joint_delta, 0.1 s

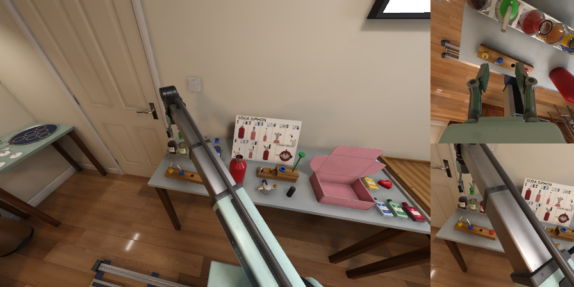R joints -41 107 164 202 0 -107 17, 647 517 266, 0 0 -100, 40 -91 0, 46. Torso joints 577. Camera 38 185 756, 75 14 -65, 18 -98 0

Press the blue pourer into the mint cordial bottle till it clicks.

R481478471470498521366500
